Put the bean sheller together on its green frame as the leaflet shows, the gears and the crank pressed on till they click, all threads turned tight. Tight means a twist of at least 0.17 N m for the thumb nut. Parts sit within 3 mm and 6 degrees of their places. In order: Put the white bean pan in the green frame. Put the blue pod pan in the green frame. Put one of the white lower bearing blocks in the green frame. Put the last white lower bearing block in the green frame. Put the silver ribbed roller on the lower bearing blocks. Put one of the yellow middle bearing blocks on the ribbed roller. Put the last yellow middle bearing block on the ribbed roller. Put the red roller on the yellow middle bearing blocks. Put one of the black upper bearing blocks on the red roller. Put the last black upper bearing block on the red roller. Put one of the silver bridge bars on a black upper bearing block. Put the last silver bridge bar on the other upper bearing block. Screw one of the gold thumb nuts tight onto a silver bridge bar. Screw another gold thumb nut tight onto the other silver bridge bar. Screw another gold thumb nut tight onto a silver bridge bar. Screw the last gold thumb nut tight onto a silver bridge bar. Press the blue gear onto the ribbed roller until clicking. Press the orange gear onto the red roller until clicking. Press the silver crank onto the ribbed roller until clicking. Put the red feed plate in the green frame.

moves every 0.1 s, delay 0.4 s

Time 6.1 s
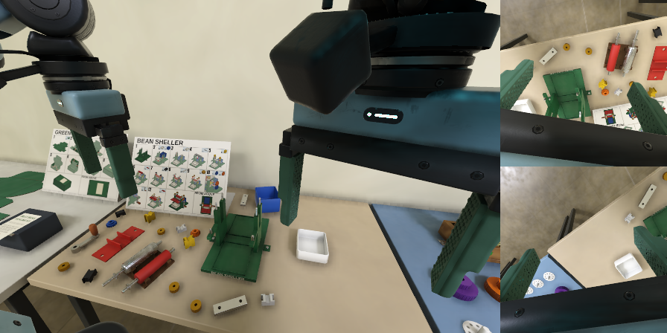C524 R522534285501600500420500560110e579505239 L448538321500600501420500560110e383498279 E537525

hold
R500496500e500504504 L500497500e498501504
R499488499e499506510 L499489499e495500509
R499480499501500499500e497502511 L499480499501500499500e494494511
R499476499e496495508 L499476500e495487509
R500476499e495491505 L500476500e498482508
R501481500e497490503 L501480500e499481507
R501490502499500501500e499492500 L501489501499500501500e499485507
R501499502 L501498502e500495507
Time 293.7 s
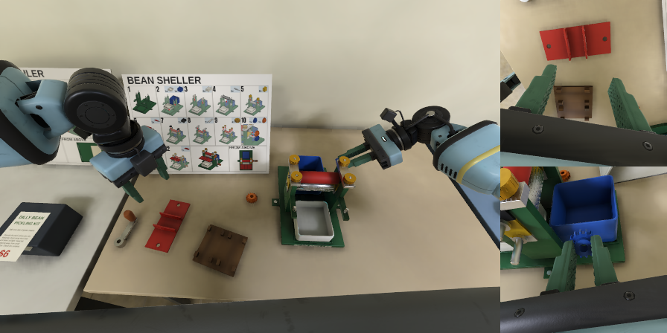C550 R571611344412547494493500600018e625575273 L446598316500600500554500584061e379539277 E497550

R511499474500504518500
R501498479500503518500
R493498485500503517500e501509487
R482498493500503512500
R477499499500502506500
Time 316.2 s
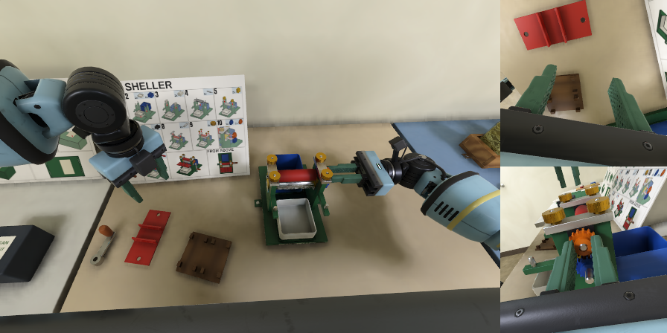C550 R549602331400499495495500600018e625587261 L445597315500600500554500584061e379539277 E497550

R506500500
R506500501
hold
hold
R501500500
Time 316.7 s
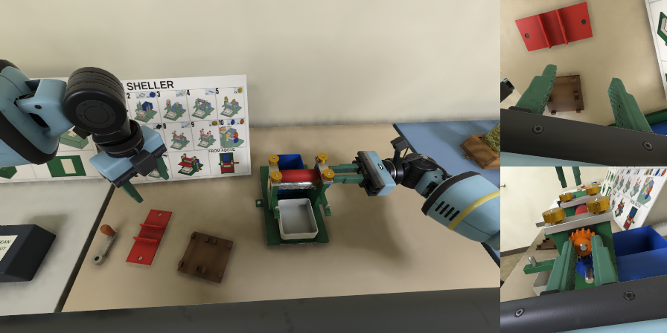C550 R551602331400499494494500600018e626586261 L446597316500600500554500584061e379539277 E497550

R498500500
hold
R499500500500500500512
hold
hold
hold
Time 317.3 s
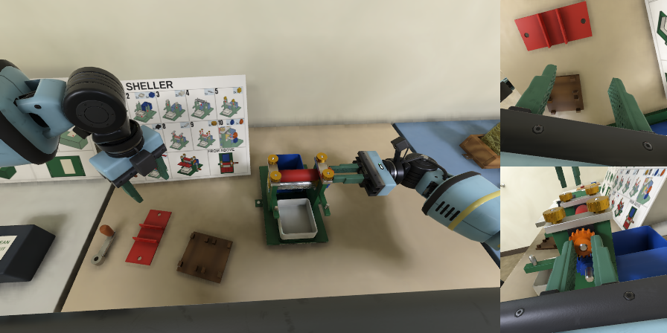C550 R550602331400499494494500600020e625587261 L446597316500600500554500584061e379539277 E497550

R502500500
R514500501
R525498501500499499500
R522493501501497493500
R512487500501494487500
R502483499502493484500
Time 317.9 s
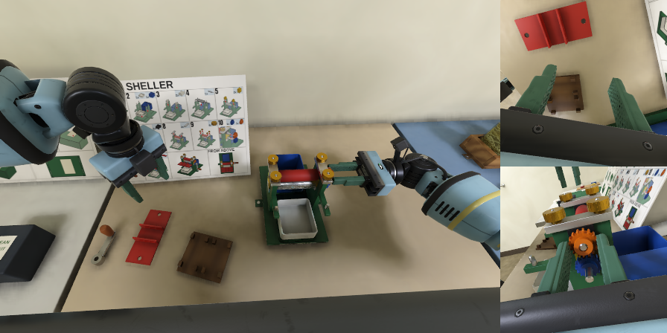C550 R552602331400499494494500600030e626586261 L446597316500600500554500584061e379539277 E497550

R494482499502493482503
R487481500503493482500
R481480500503493483503
R474480500504493483500
R469481500504492483500
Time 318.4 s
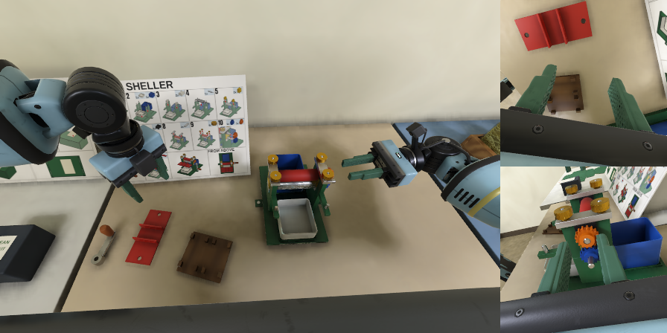C550 R558596331403519486486499599030e629576264 L446597316500600500554500584061e379539277 E497550

R465482500505492483500
R462484500505493483504
R459487501506493483500e475482533
R458490501506493484500
R457494501506493484500
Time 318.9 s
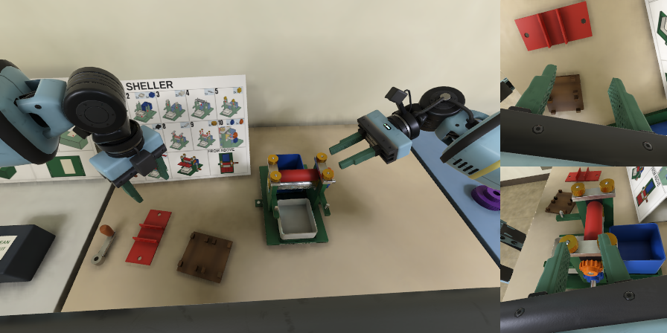C550 R543585331419554475471499596034e624568277 L446597316500600500554500584061e379539277 E497550

R456498500507493484505
R457503500508493484500
R459508501508493484500
R461514502508493485500
R464520502509492485500
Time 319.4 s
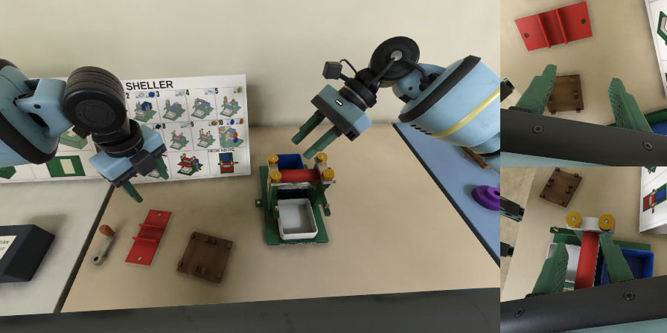C550 R522580331441577474459500591043e606559295 L446597315500600500554500584061e379539277 E497550

R468527501510492485500
R472534501510493485503
R478542501510493486500
R484548502510493487500
R491551502510494488500
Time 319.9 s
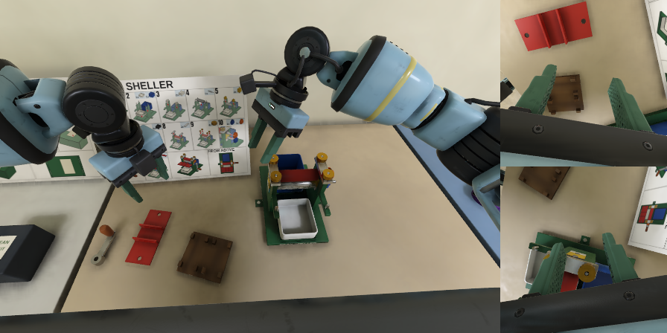C550 R501588331470594481447500584043e581553306 L446597315500600500554500584061e379539277 E497550

R496547501509495490500
R499528501505497495500
R500509500
hold
R500500499500500500500
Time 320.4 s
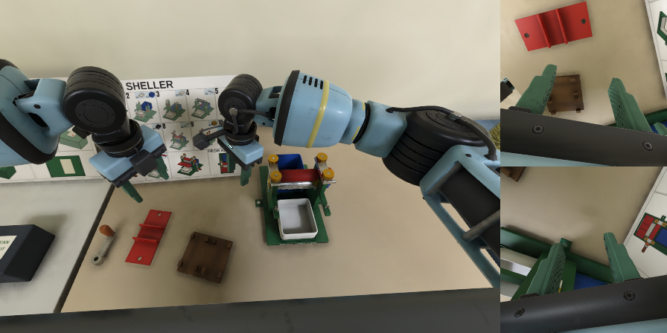C550 R491613332497600498437500577046e565559307 L446597315500600500554500584061e379539277 E497550

B500500501
B500500506
B500500516
B500501527
B500501538
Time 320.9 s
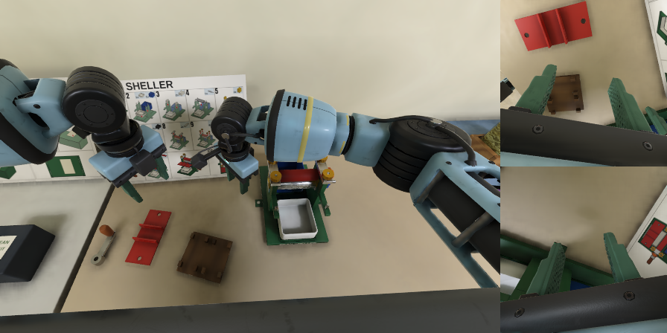C550 R491618332500600501435499576046e564559307 L446597315500600500554500584061e379539277 E497550

B499501548
B499501558
B499501565
B499501570
B500501573
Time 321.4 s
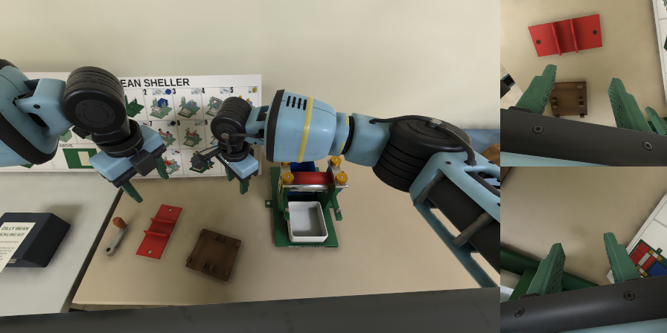C550 R491617332500600500435499576046e564559306 L446597315500600500554500584061e379539277 E497550

B500501576
B499502577
B499502577
B499501574
B499501569
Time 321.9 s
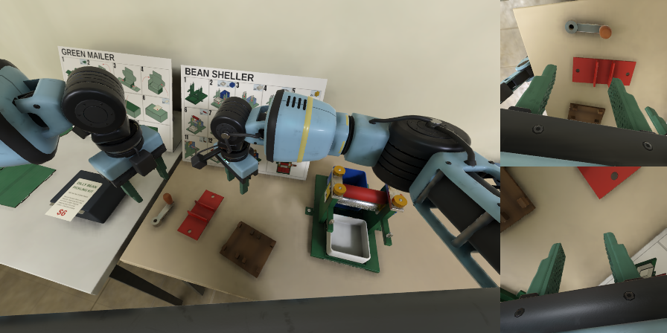C550 R491617332500600500435499576046e561559308 L446597315500600500554500584061e377539273 E497550

B500501562
B500501555
R500500501 B500501546
B499501536
B499501525
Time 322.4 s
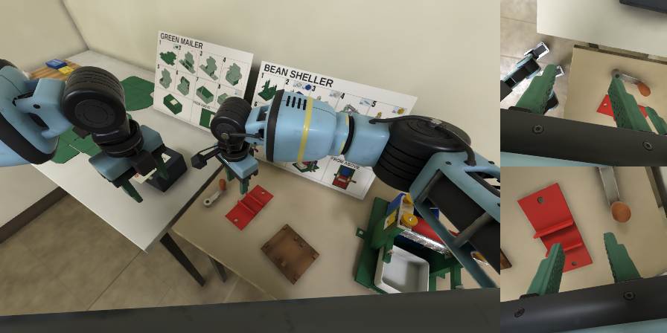C550 R491617332500600500435500576046e562559308 L446597316500600500554500584061e378539274 E497550

B500500514
hold
hold
hold
hold
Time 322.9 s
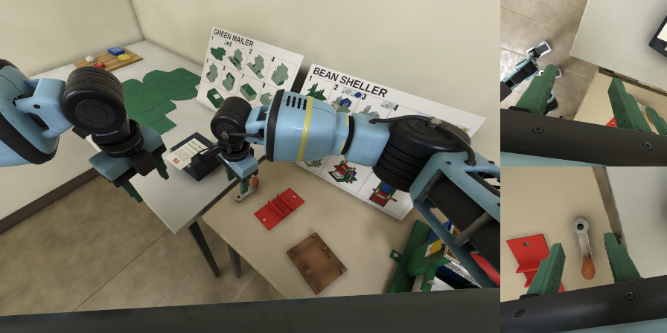C550 R491617333500600501435499576046e564559307 L446597316500600500554500584061e379539277 E497550

hold
hold
hold
R503512499500502500500
R505524498500504500500
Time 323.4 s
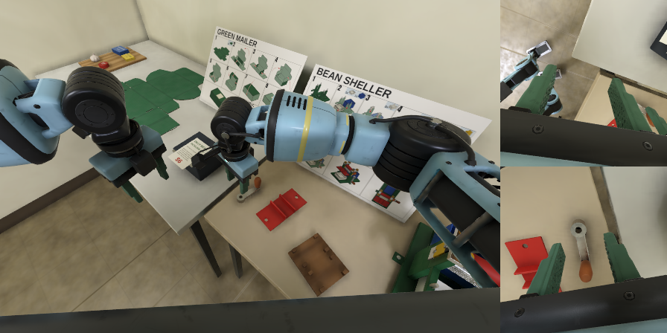C550 R491617333500600501435499576046e564559307 L446597316500600500554500584061e379539277 E497550

R505530498500503500500
R503528498500502499500
R501526498
R500522500
R500514500
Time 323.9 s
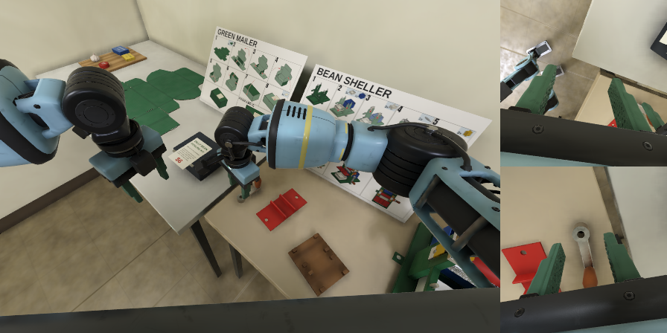C550 R493627332500600500438500579046e565564306 L446597315500600500554500584061e379539277 E497550

hold
hold
R500500500500500500460
R500500500500500500460
R500500500500500500460
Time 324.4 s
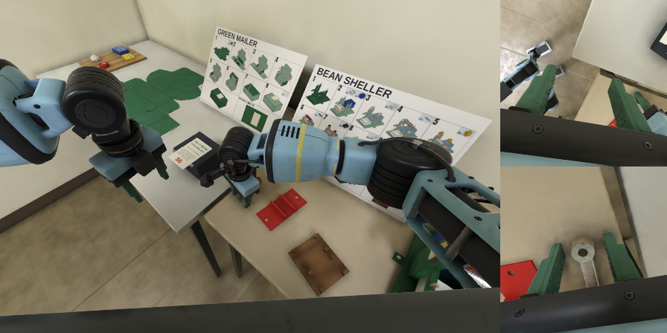C550 R493635332500600500439500579046e564568304 L446597316500600500554500584061e379539277 E497550

R501500500500500500468
hold
R500500500
hold
hold
hold
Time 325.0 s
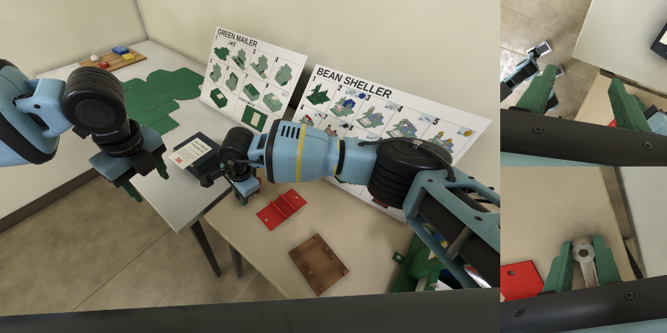C550 R493635332500600500439500579023e564568304 L446597315500600500554500584061e379539277 E497550

hold
R501482500498502503500
R502464499496503506500
R505452500495503507500
R506449499495503506500
R507446500495503506500
R507446500496503506500
R507447500496503506500
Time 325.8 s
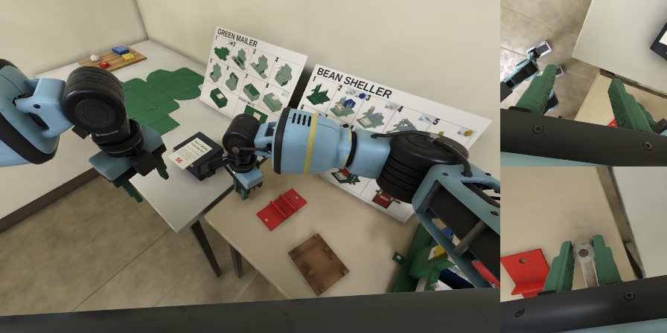C550 R494622331493600496442499581023e570564305 L446597315500600500554500584061e379539277 E497550

R507449499496503506500
R506455500495503507500
R504463499494503508500
R502479500496502505500
hold
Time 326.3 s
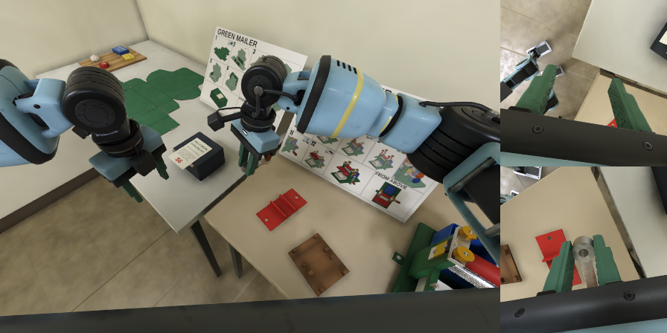C550 R498590331479597488447499585023e578552306 L446597315500600500554500584061e379539277 E497550

R499500500
R500500500
B500500499
B499498494
B498495484
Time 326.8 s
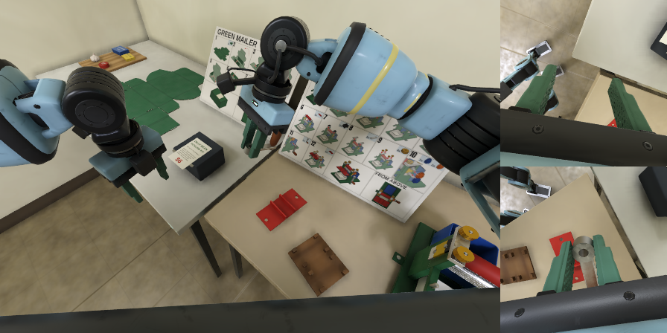C550 R499583331473595484449500586023e581550306 L446597315500600500554500584061e379539277 E497550

B496492472
B495488461
B494485452
B492483443
B491481436
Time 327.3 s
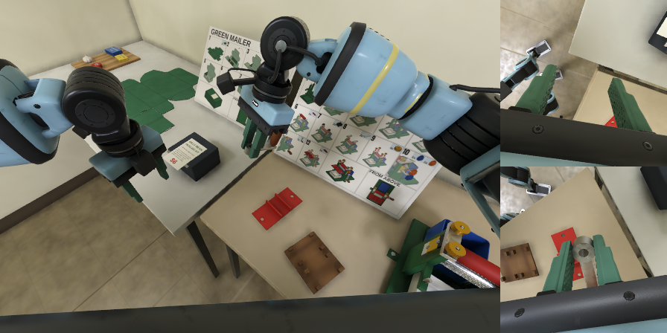C550 R499583331474595484449500586023e579550307 L446597315500600500554500584061e378539275 E497550

B490479430
B489478426
B489477423
B489477423
B489478425
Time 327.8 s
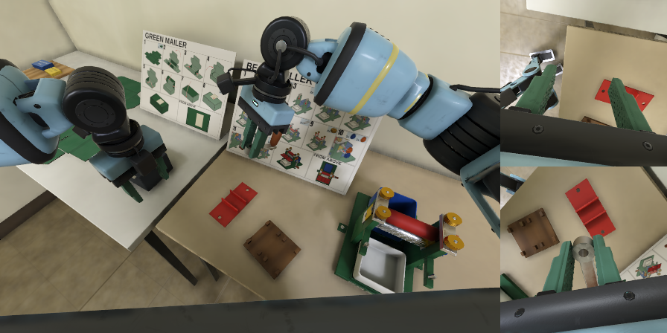C550 R499583331473595484449500586023e577550309 L446597315500600499554500584061e376539274 E497550

B489479428
B490480431
B492481438
B493483446
B494487455
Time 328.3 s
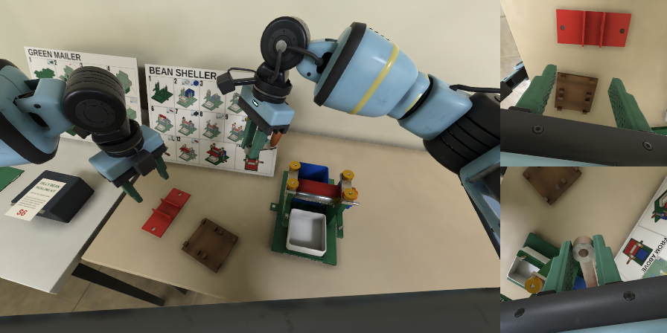C550 R499583331473595484449500586023e581550306 L446597315500600499554500584061e379539277 E497550

B495490465
B497493476
B499496488
hold
hold
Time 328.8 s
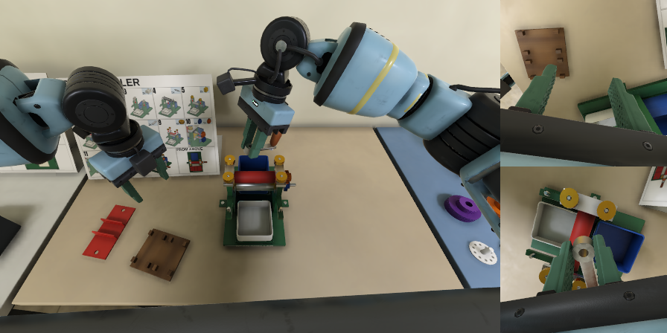C550 R499583331473595484449500586023e580550307 L445597315500600500554500584061e378539276 E497550

hold
hold
hold
hold
hold
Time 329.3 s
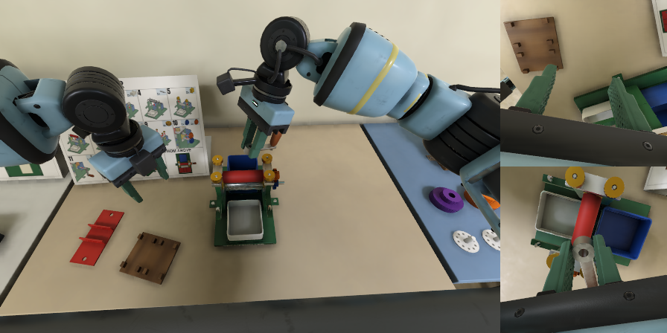C550 R499583331474595484449500586023e581550306 L446597316500600500554500584061e379539277 E497550

hold
R506494499494505511500 L486507496500494500500
R514490498488510523500 L470514492500488500500
R528499498487512527500 L460520490500487500500
R537510499488512527500 L456522489500489500500
R541519499490511525500 L453523488500490500500
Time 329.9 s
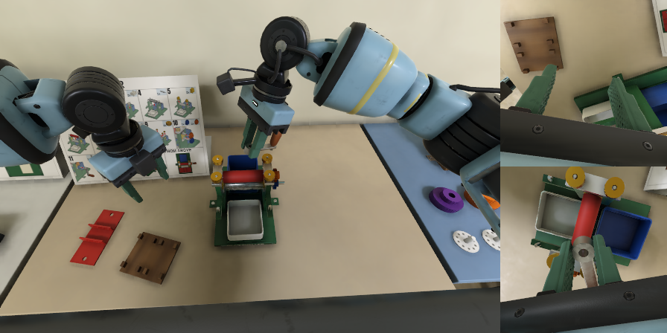C550 R499582330471594483449500586023e584552305 L445597315500600500553500585061e378540275 E497550

R541523499492509523500 L452523488500491499500
R539527499493509523500 L452523488500491500500e480503461
R536531500494509523500 L453523489500490500500
R532535500494510524500 L460520490501488500500
R525536500495510526500 L468516492500488500500
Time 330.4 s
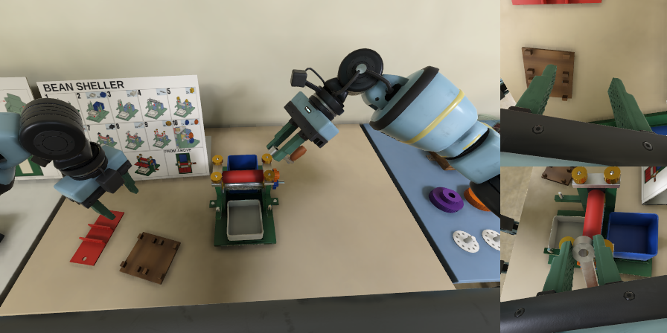C550 R517586330427564476469500595023e612571287 L421609309500600500533500594061e364546255 E497550

R511534500496511528500 L482508496500492500500
R495531500497511527500 L493503499
R483519500499507517500
R477506500500502506500 L500500500
R484500500500500501500
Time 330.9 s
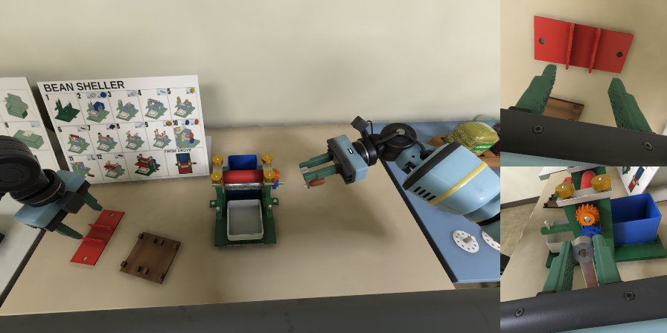C550 R534604331403521487487500599023e619591266 L400620304501600500514500599061e358547241 E497550

R494500499
hold
hold
R495500499
R491499499
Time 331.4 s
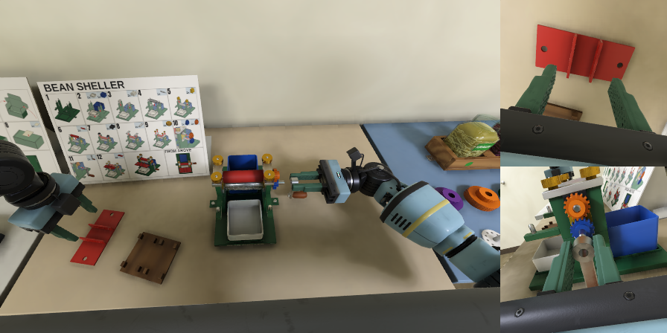C550 R526610331400499495495500600023e613599263 L399620303501600500513499599061e358547241 E497550

R491499500
R493499500
R493499499
R493499499
R495500500
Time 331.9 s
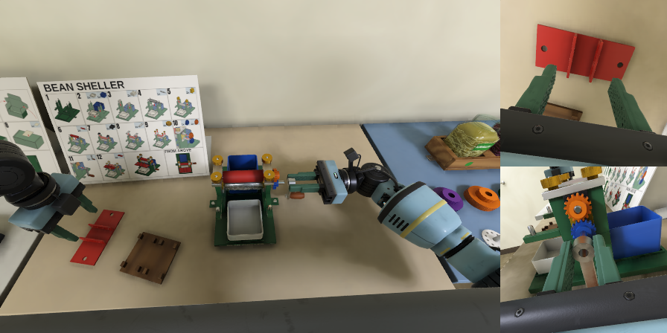C550 R524610330400499495495500600023e612600263 L399620303501600500513500599061e358547241 E497550

hold
hold
hold
R494500500
R488500499500500500510
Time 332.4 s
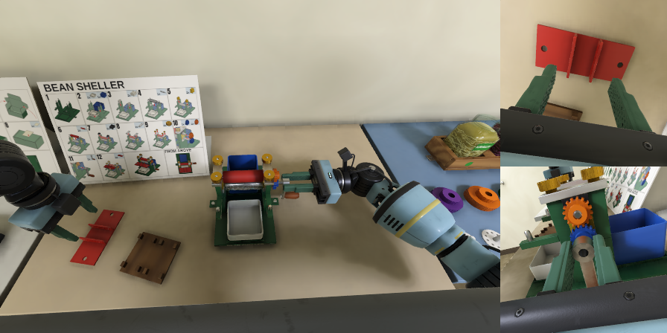C550 R521610330400499495495500600023e610600264 L399620303501600500513499599061e358547241 E497550

R491500499
R497500500
hold
R502500500
R510500501
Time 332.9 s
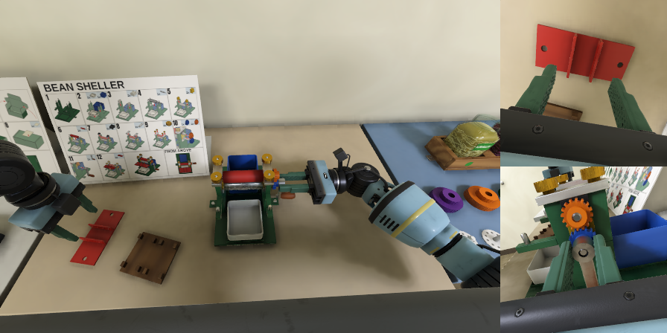C550 R518610330400499495495500600033e609601265 L399620303501600500513499599061e358547241 E497550

R517500501
R513500500
Re504497501
L500500500
hold
hold
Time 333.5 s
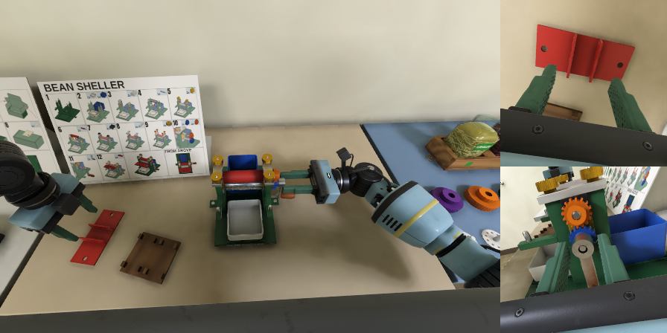C550 R522610330400499495495500600033e611600264 L399620303501600500513499599061e358547241 E497550

R500500501501500500479
hold
R500500500
hold
R499500500
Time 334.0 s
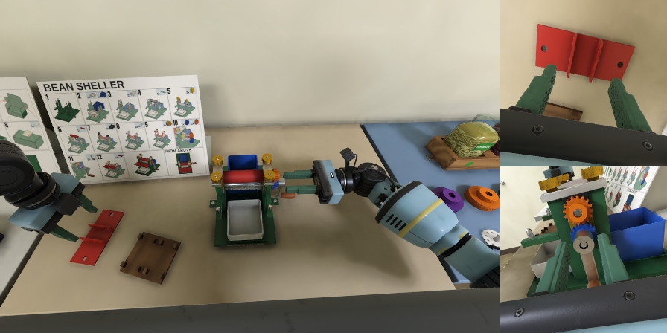C550 R522610330400499495495500600032e612599264 L399620303501600500513499599061e358547241 E497550

R495500500
R492500500
R492500500
R489500499
R486500499
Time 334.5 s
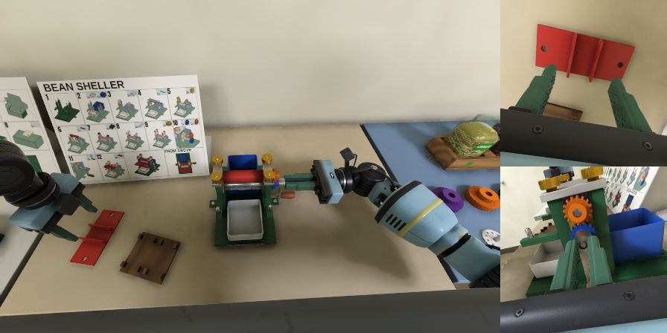C550 R522610330400499495495499600012e611600264 L399620303501600500513499599061e358547241 E497550

R485500498
hold
R489500498
R495500499
R500500499
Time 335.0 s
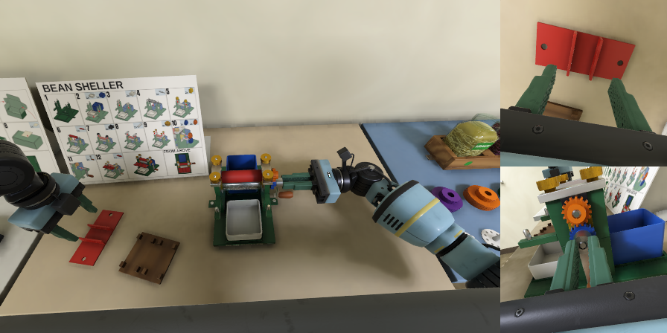C550 R520610331400499495495499600012e610600265 L399619303500600500513500599061e357547241 E497550

R503500499
R504500499499500500520
R503500500
R501500500500500500500
hold
R495500500
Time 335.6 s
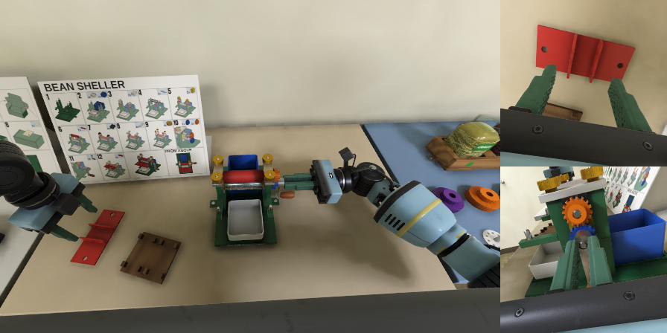C550 R522610330400499495495500600012e612600264 L399620303501600500513499599061e358547241 E497550

R487501500
R485500500
R492500500
hold
hold
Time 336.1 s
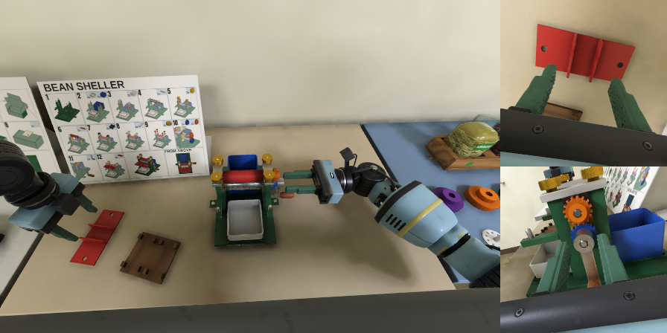C550 R520610330400499495495500600032e610600264 L399620303501600500513499599061e358547241 E497550

R500500500500500500468
hold
hold
hold
R501500500
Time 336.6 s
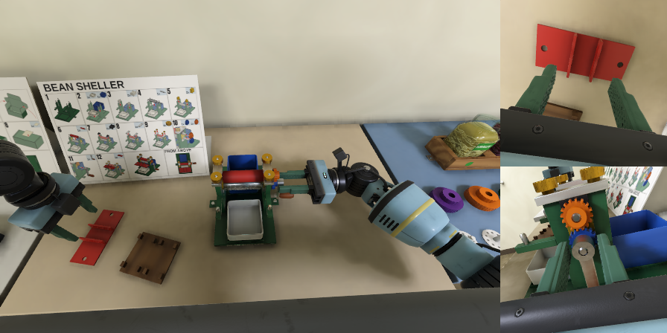C550 R518610330400499495495500600027e609601265 L399620303501600500513499599061e358547241 E497550

R502500500
R504500500
R504500500
R503500500
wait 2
R500500500
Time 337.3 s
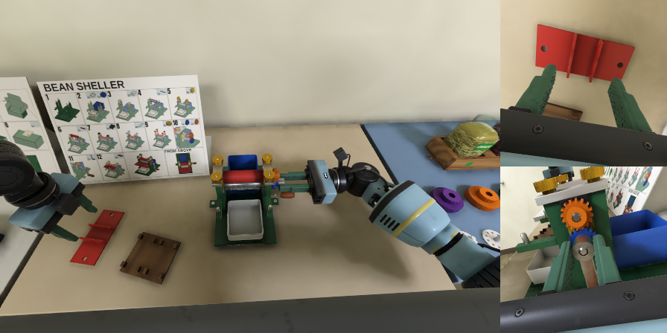C550 R519610330400499495495500600023e610600265 L399620303501600500513499599061e358547241 E497550

R499500500
R498500500
R498500500500500500515
hold
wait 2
R503500500 L500502500
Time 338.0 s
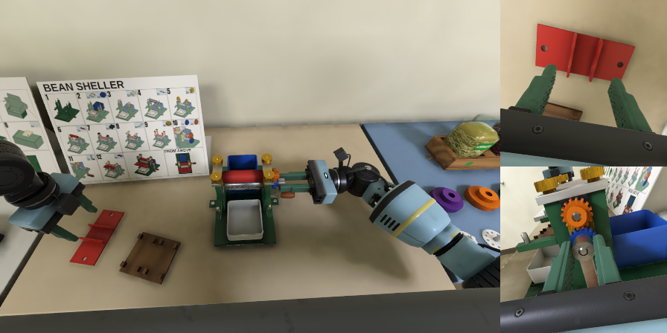C550 R518610330400499495495500600023e609601265 L399620303501600500513499599061e358547241 E497550

R515500500 L500511500
R527500501501499498500 L499521500
R531496501502493489500 L499525499
R529491500503486478500 L499524500
R531491501505481470500 L500523500
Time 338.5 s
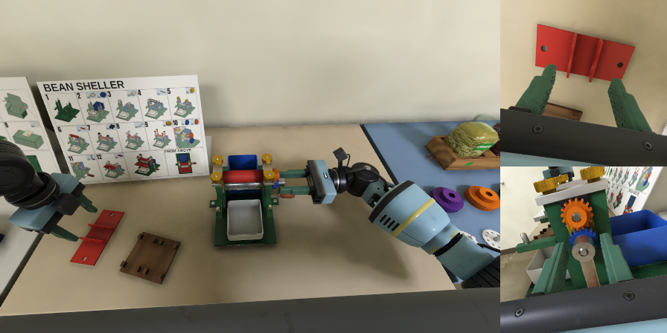C550 R519610330400499495495500600038e611600264 L399620303501600501513499599061e358547241 E497550

R534494502508478467500 L500520500
R535496505511478466500 L500512500
R533497507514478466500 L500504500500499500460
R531498509517477468500 L500500500500499500460
R528500510520477469500 L500499500500500500460
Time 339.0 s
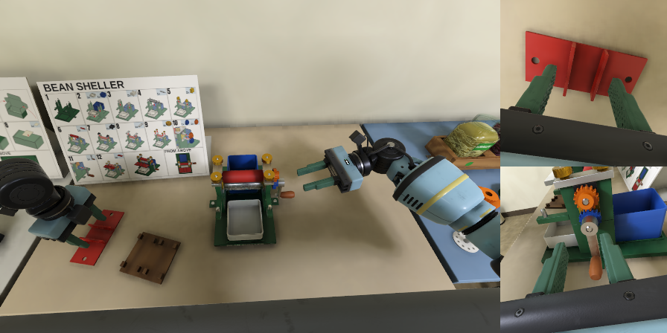C550 R536607330410534475472499596038e617582275 L399633303500600500513500599061e359551244 E497550

R524501511522477471500 L500499500500500500460
R520501511524477474500
R516501511527478476500
R512501510527480479500 L500500500
R506500506517487488500
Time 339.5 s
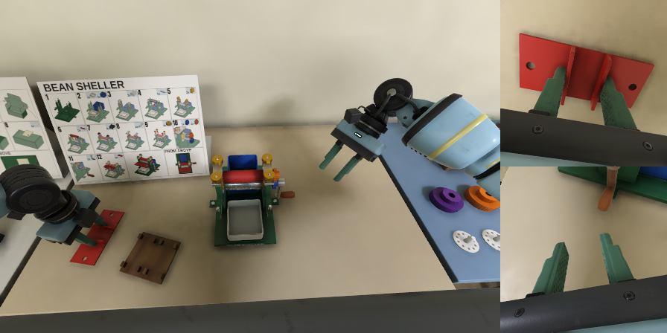C550 R553606335461586468435499576038e614566287 L399635303500600500512500599039e359552244 E497550

hold
R500500501
R499500500500500500500
hold
L500497500500501500500
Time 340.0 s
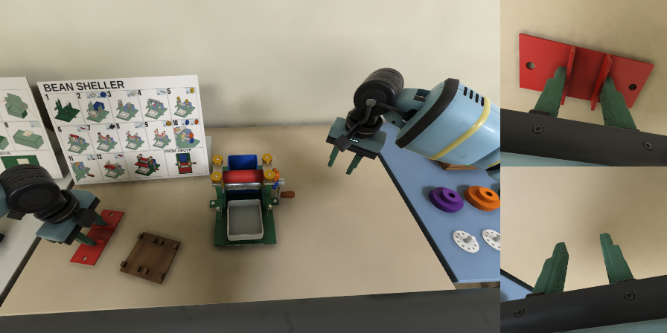C550 R560607339500600500414500551038e616562287 L399635303500600500512500599039e359552244 E497550

R500500500 L502484500500505500500e499492499
L505470500500510500500
L515462500500515500500
L524461501500517500500
L532463502500517500500
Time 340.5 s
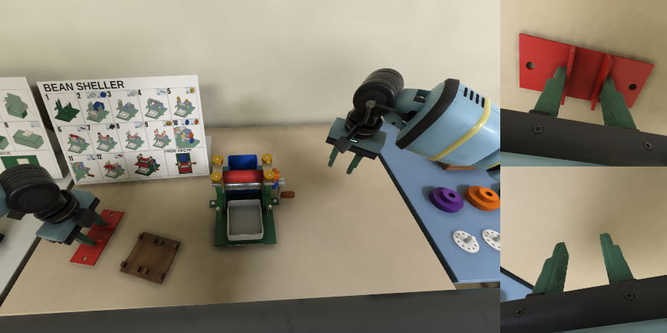C550 R560607339500600500414500551038e616562287 L399634303500600500514500599039e359550243 E497550

L538465502500517500500
L542468502500516500500e512491528
L544471502500515500500e516488533
L546473502500514500500
L547475502500514500500
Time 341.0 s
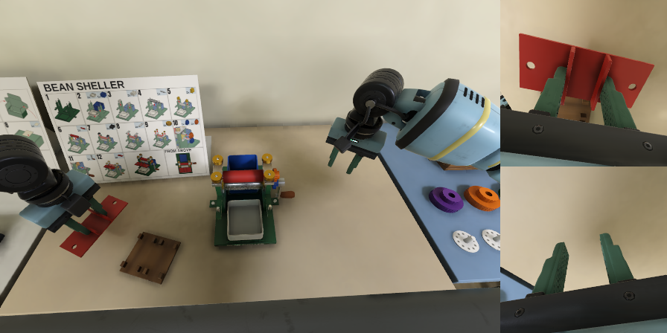C550 R559607339500600500414500551038e616562287 L413612304501600501544499590039e361546249 E497550

L547476503500514500500
L548479503500513500500
L549481503500513500500e533487536
L549482503500514500500e538486535
L550483503500514500500e540488533
